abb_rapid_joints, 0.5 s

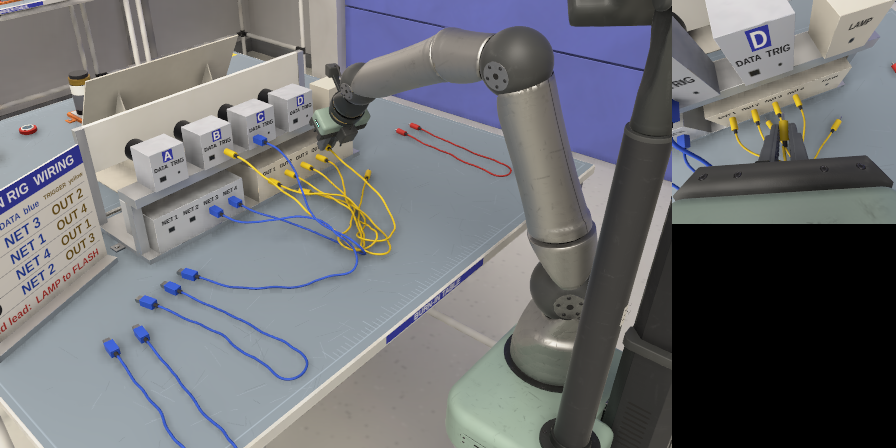R joints -31 14 -38 105 1 26 13, 625 -45 136, 59 -17 -79, -28 -96 0, 12. Torso joints 408. Base. Camera -270 861 752, 58 -60 -54, -73 -68 -2
MoveAbsJ [-31.3,14.5,-37.6,105.1,1.0,26.1,12.8], vmax, fine, tool0;
g_MoveTo 12.3;
Set_torso [407.9];
Set_base [0.0,0.0,0.0];

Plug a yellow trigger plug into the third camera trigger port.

MoveAbsJ [-26.1,15.8,-26.3,95.5,9.4,32.8,-2.8], vmax, fine, tool0;
g_MoveTo 0.0;
